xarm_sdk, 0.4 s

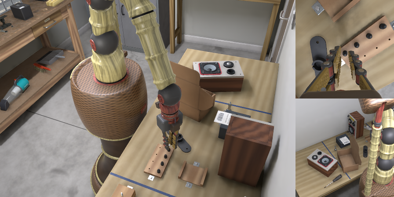R 438 -234 63, -1 0 -100, -58 -82 0, 17. Base. Camera 692 -876 935, -35 66 -66, 91 41 -7
arm.set_servo_cartesian([437.9, -233.9, 63.0, 179.7, 0.3, -35.2])
arm.set_gripper_position(111)
base.move(0.0, 0.0, 0.0)

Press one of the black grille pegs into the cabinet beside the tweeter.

arm.set_servo_cartesian([437.4, -233.9, 50.0, 179.7, 0.3, -35.2])
base.move(0.0, -0.1, 0.0)
